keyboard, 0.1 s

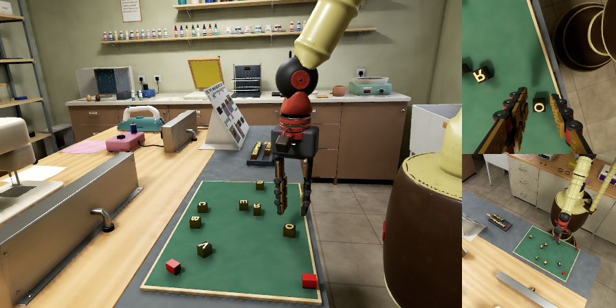R 129 326 599, 0 100 0, 91 0 -42, 36. Base. Camera 400, -1 32 95, 100 4 0

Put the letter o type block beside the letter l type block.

> a3 f3 s6
